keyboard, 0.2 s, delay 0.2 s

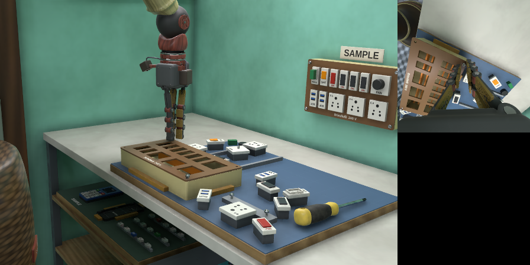R -61 295 1148, 0 100 1, 42 -1 91, 15. Camera 380, 1 25 97, 100 -2 0

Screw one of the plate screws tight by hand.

> a1 f1 w3 i1 q26
